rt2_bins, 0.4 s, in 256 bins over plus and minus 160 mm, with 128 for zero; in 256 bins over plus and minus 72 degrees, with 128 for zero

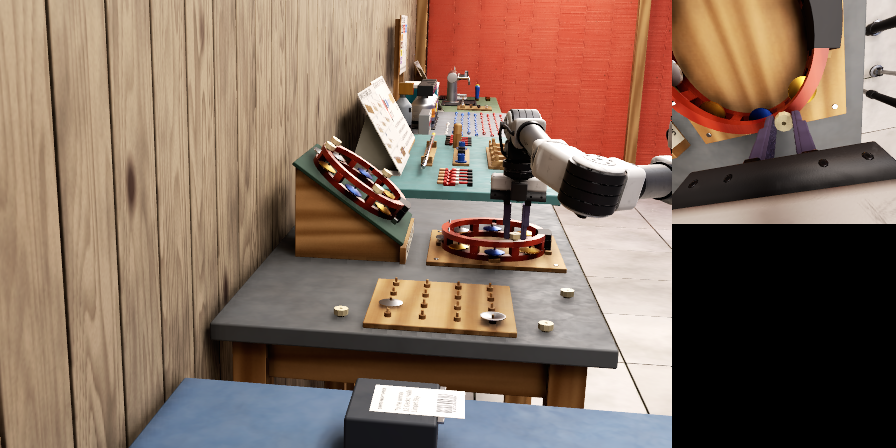R 567 -100 70, 0 -1 -100, -100 9 -1, 23. Base. Camera 797 1612 490, 8 -97 -23, -100 -9 1

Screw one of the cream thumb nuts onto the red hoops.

0 128 128 128 129 128 43 254 128 128 128
